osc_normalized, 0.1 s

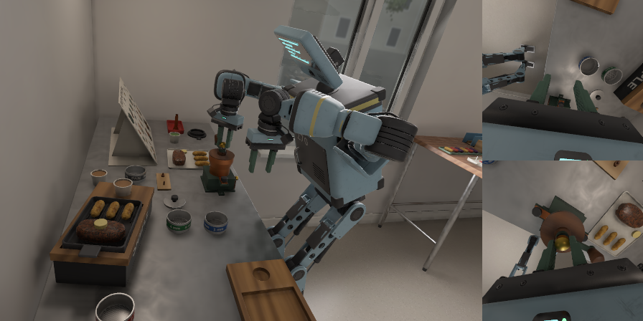R 482 -9 183, 1 -1 -100, 64 -77 1, 27. L 454 267 223, 1 0 -100, 100 -3 1, 46. Base. Camera 858 1019 637, -37 -83 -43, -93 33 16

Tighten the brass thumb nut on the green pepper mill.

[0.000, 0.000, 0.000, -0.002, -0.001, 0.003, 1.00, 0.000, 0.000, 0.000, 0.000, 0.000, 0.000, 0.17, 0.000, 0.000, 0.000]
